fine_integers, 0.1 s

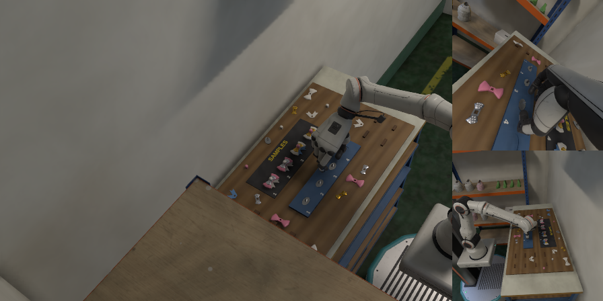R 544 57 881, 1 8 -100, 11 99 8, 32, tips 22 30 161, 22 104 163, 9 62 105, -14 57 93, -30 56 83. Base. Camera 72 996 2332, 45 -42 -79, -78 -62 -12
54363,5729,88070,1726,31328,1274,3158,2219,3017,16074,2192,10425,16346,924,6185,10494,-1389,5748,9261,-3040,5596,8286,0,0,0

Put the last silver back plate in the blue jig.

54849,5724,90288,3239,31268,1126,4365,2319,2217,17574,2141,11199,17780,925,6180,10520,-1389,5670,9324,-3039,5590,8451,0,4,1
